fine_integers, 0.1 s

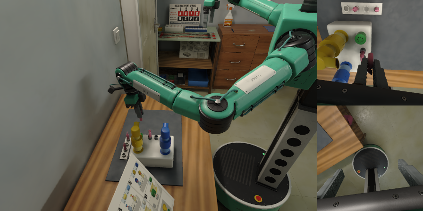R 495 -80 475, 0 0 -100, 0 -100 0, 110. L 589 531 215, -16 -4 -99, 26 -97 0, 12. Base. Camera 197 1049 764, 39 -68 -62, -88 -48 -2
49493,-8013,47513,31397,-5,-44,11000,58924,53058,21454,30849,4013,-2636,1198,0,0,0

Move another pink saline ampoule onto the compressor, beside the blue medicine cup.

49455,-7989,47527,31406,-3,-15,11000,55406,51631,21278,31337,-617,-2760,922,5,-5,-4
